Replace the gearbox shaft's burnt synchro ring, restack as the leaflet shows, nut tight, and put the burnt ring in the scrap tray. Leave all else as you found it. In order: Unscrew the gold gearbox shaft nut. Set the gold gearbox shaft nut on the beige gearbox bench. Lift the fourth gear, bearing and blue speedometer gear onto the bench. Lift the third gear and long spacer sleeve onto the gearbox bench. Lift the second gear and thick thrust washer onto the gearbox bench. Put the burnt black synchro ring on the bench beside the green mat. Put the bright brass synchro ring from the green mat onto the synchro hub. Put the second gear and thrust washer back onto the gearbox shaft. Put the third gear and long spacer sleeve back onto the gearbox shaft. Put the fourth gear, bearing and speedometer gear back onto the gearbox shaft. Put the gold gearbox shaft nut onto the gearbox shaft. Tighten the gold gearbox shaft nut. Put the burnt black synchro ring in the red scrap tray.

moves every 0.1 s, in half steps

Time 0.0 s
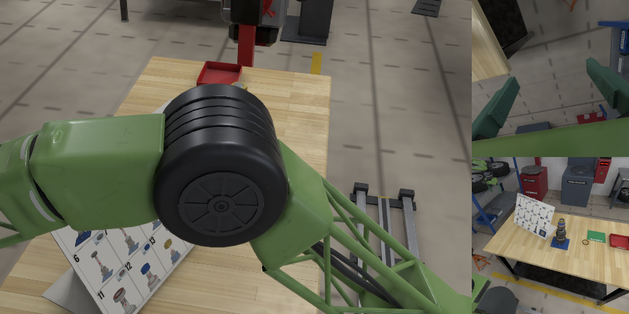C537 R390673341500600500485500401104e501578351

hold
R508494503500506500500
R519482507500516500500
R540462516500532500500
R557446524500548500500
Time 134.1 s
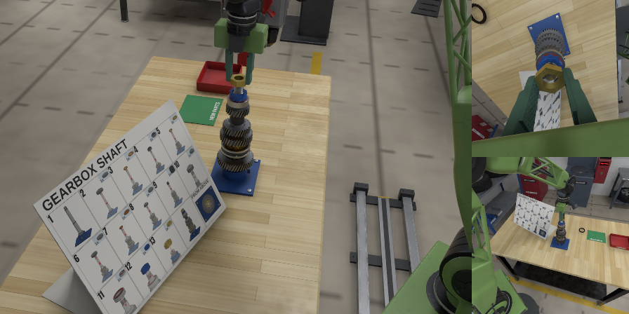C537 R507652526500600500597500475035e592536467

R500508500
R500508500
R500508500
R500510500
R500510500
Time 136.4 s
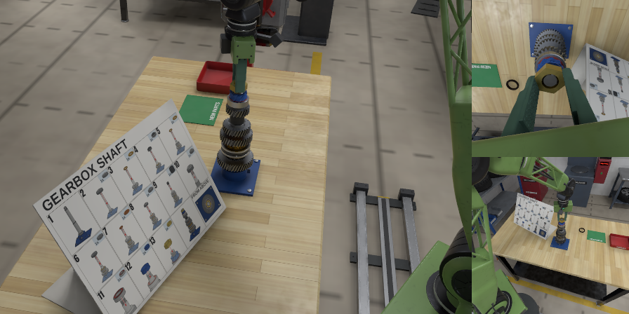C537 R507656526500600500508500400035e590537468

R500500500500582500500
R500500500500582500500
R500500500500582500500
R500500500500580500500
R500500500500580500500
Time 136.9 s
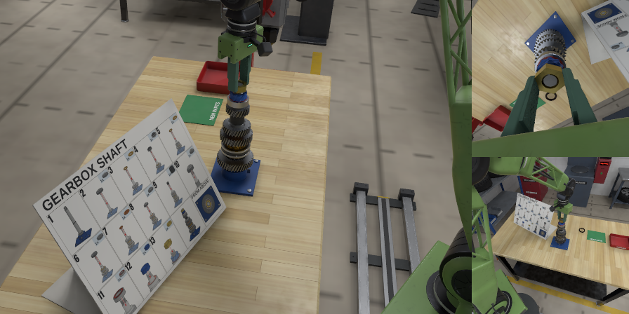C537 R507656526500600500437500422035e590537468

R500500500500582500500
R500500500500582500500
R500500500500582500500
R500500500500582500500
R500500500500582500500
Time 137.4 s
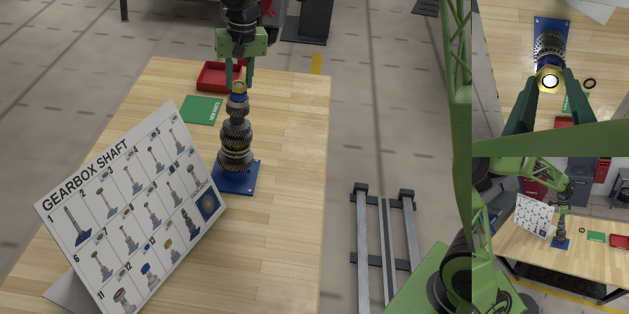C537 R507656526500600500402500480035e590537468

R500500500500582500500
R500500500500582500500
R500500500500582500500
R500500500500582500500
R500500500500582500500
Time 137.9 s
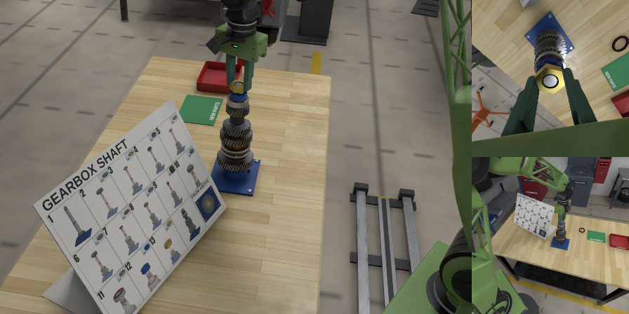C537 R507656526500600500420500560035e590537468

R500500500500582500500
R500500500500582500500
R500500500500582500500
R500500500500582500500
R500500500500582500500
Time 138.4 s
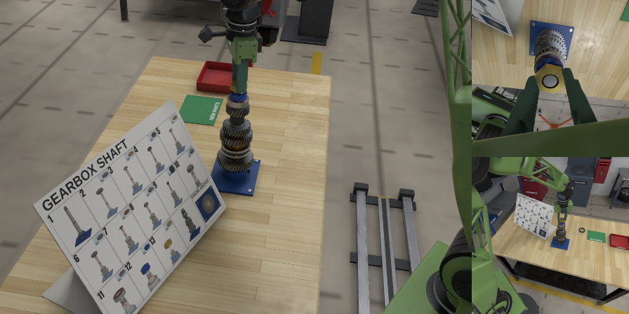C537 R507656526500600500476500597035e590537468

R500500500500582500500
R500500500500580500500
R500500500500554500500
R500500500500522500500
hold
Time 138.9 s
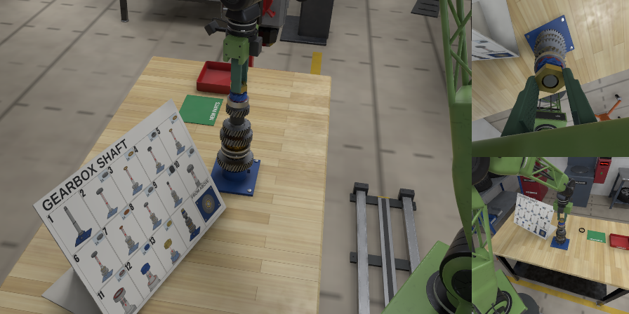C537 R507656526500600500530500595035e590537468

hold
R500500500500500500514
hold
hold
hold
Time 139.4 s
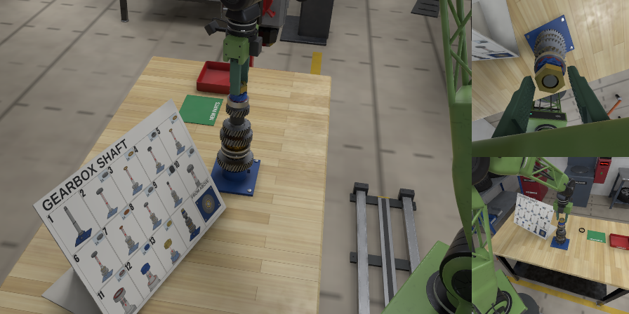C537 R507656526500600500530500595049e590537468

R500500500500488500500
R500500500500456500500
R500500500500428500500
R500500500500418500500
R500500500500418500500
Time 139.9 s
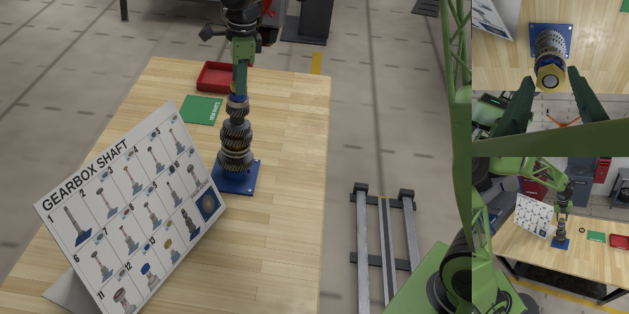C537 R507656526500600500478500598049e590537468

R500500500500418500500
R500500500500416500500
R500500500500416500500
R500500500500418500500
R500500500500418500500
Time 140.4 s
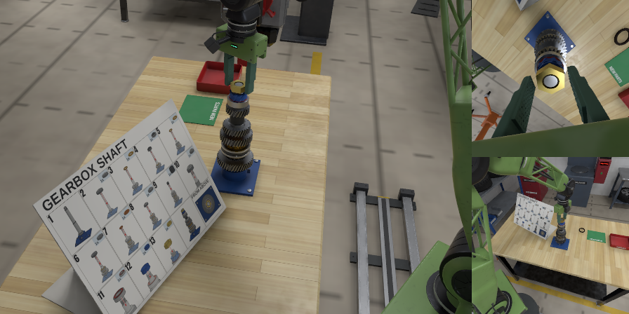C537 R507656526500600500421500561049e590537468

R498500500500416500500
R498500500500416500500
R500500500500418500500
R502500500500418500500
R500500500500418500500
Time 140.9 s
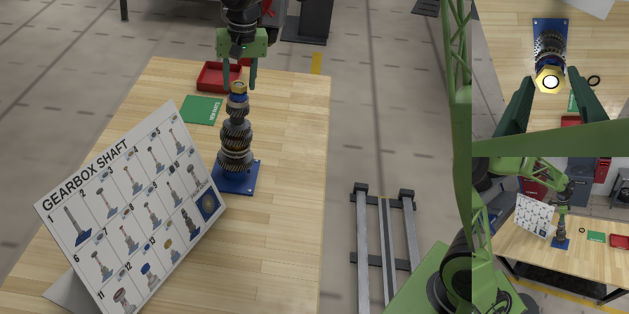C537 R507656526500600500402500481049e591537468

R500500500500416500500
R500500500500416500500
R500500500500418500500
R498500500500418500500
R500500500500418500500
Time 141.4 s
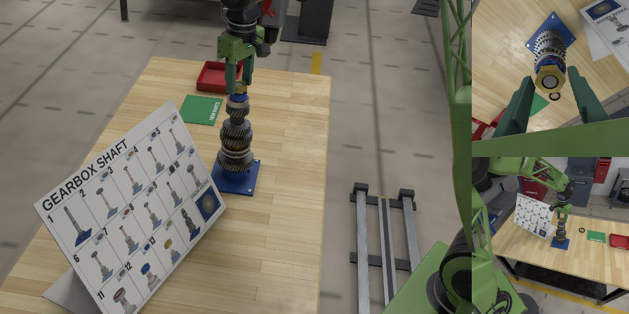C537 R507656526500600500443500418049e591537468

R500500500500416500500
R500500500500416500500
R500500500500418498500
R500500500500418498500
R500500500500416500500
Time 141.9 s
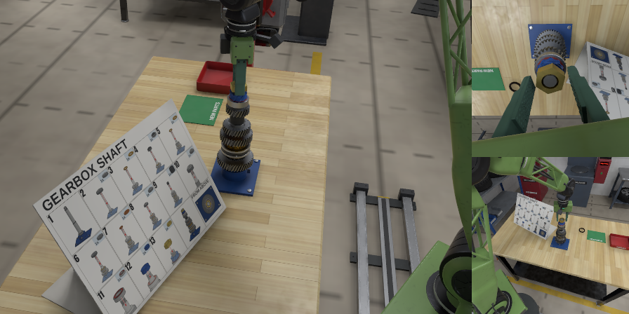C537 R507656526500600500510500400049e590537468

R500500500500416500500
R500500500500418500500
R500500500500418500500
R502500500500418500500
R500500500500416500500
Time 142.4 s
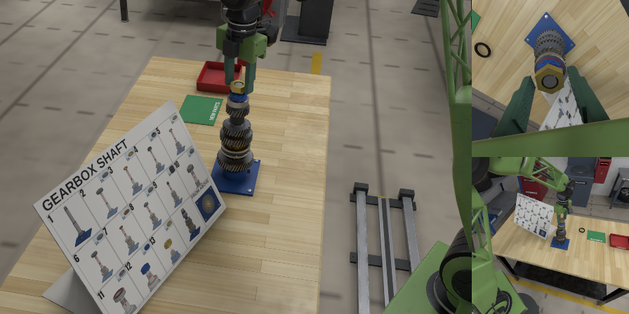C537 R507656526500600500581500442049e590537468

R498500500500416500500
R500500500500418500500
R500500500500418500500
R500500500500418500500
R500500500500436500500
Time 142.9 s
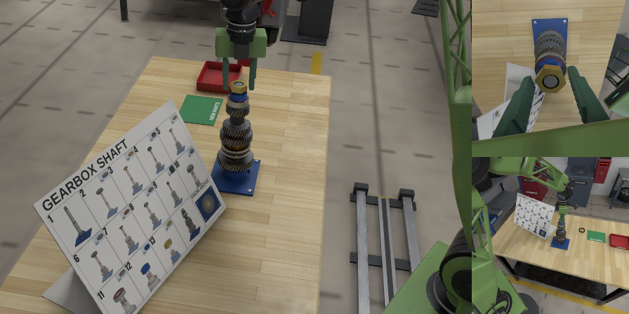C537 R507656526500600500599500513049e590537468

R500500500500468500500
hold
hold
hold
R500500500500500500460
R500500500500500500460
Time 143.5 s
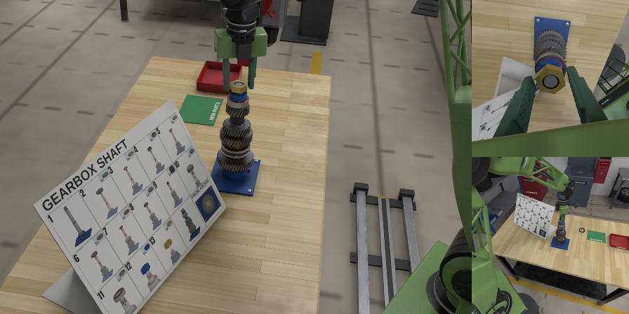C537 R507656526500600500598500521047e590537468

R500500500500500500460
R500500500500500500464
hold
hold
R500498500500518500500
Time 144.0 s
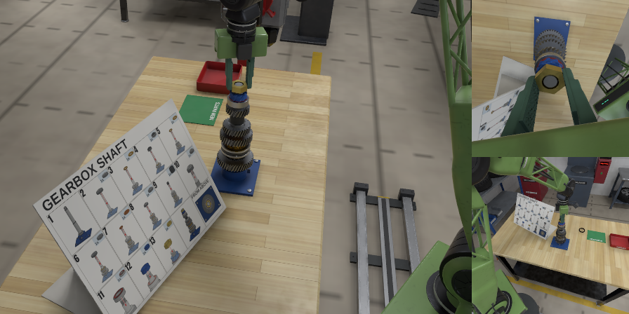C537 R507657526500600500598500520035e590537468

R500498500500552500500
R500500500500576500500
R500500500500582500500
R500500500500582500500
R500500500500584500500
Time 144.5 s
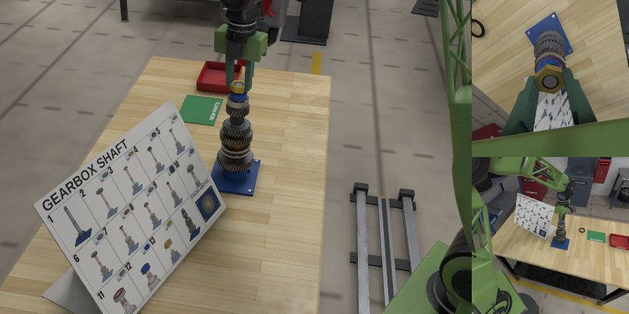C537 R507657526500600500588500452035e590537468

R500500500500584500500
R500500500500582500500
R500500500500582500500
R500500500500584500500
R500500500500584500500
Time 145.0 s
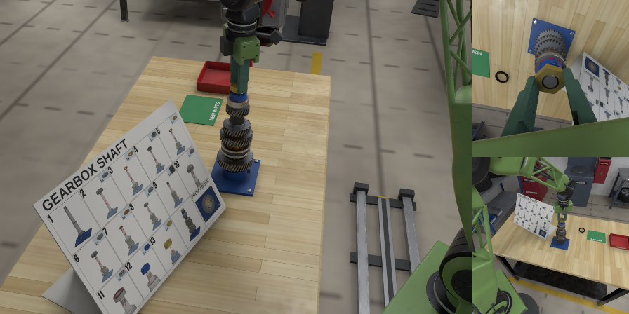C537 R507657526500600500529500404035e590537468

R500500500500582500500
R500500500500582500500
R500500500500584500500
R500500500500584500500
R500500500500584500500
